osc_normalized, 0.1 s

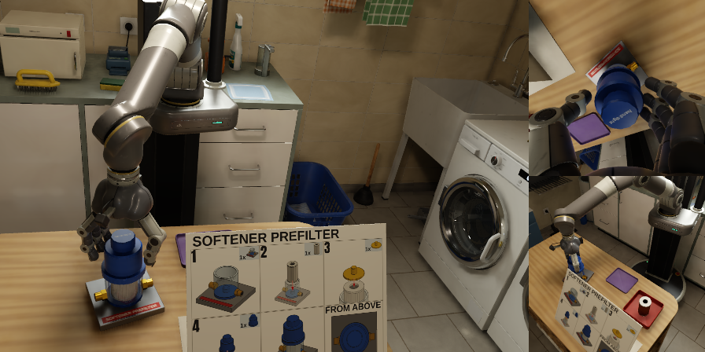R 675 -295 147, 0 0 -100, -62 -78 0, 88, tips 0 -56 176, 30 55 178, 0 55 178, -30 54 178. Camera 1481 -435 814, -76 42 -49, 42 90 13

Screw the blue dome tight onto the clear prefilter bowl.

[-0.003, -0.002, -0.003, 0.000, -0.001, 0.342, -0.15, 0.000, 0.000, 0.000, 0.000, 0.000, 0.000, 0.000, 0.000, 0.000, 0.000, 0.000, 0.000]
